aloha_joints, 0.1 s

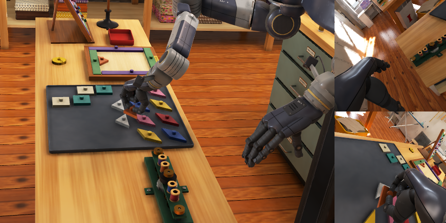R joints 24 89 -107 90 55 -96 125, 532 -175 60, 4 -5 -100, 56 -82 6, 2, tips 18 34 106, 18 58 108, 7 44 66, -10 41 59, -21 40 53. L joints -94 -66 142 127 79 -112 21, 335 348 251, 0 0 -100, -100 0 0, 96, tips 15 12 123, 21 -106 124, 4 -106 125, -13 -107 122, -28 -104 102. Torso joints 549. Base. Camera 812 1149 827, -25 -84 -49, -97 23 10
[-1.647, -1.156, 2.486, 2.211, 1.384, -1.957, 0.363, 1.00, 0.015, 0.012, 0.123, 0.021, -0.106, 0.124, 0.004, -0.106, 0.125, -0.013, -0.107, 0.122, -0.028, -0.104, 0.102, 0.424, 1.548, -1.869, 1.563, 0.956, -1.668, 2.182, 0.02, 0.018, 0.034, 0.106, 0.018, 0.058, 0.108, 0.007, 0.044, 0.066, -0.010, 0.041, 0.059, -0.021, 0.040, 0.053, 0.549, 0.000, 0.000, 0.000]

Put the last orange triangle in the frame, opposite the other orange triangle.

[-1.648, -1.160, 2.489, 2.208, 1.388, -1.959, 0.364, 1.00, 0.015, 0.012, 0.123, 0.021, -0.106, 0.124, 0.004, -0.106, 0.125, -0.013, -0.107, 0.122, -0.028, -0.104, 0.102, 0.590, 1.579, -1.899, 1.679, 0.936, -1.617, 2.156, 0.00, 0.018, 0.036, 0.104, 0.019, 0.055, 0.106, 0.007, 0.044, 0.065, -0.011, 0.041, 0.058, -0.021, 0.040, 0.053, 0.549, 0.000, 0.000, 0.000]
